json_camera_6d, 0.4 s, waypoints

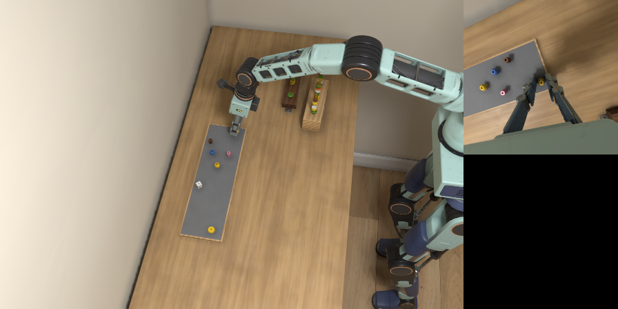R 14 -94 1795, -14 52 84, 28 -80 54, 26. Base. Camera 1468, -3 -56 -83
{"arm": {"position": [0.014, -0.094, 1.795], "rotation": [-0.950, -0.310, 0.036, 0.281, -0.796, 0.536], "gripper": 0.026}, "base": [0.000, 0.000, 0.000]}

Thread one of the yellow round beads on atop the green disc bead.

{"arm": {"position": [0.015, -0.090, 1.800], "rotation": [-0.950, -0.311, 0.035, 0.280, -0.796, 0.536], "gripper": 0.026}, "base": [0.000, 0.000, 0.000]}
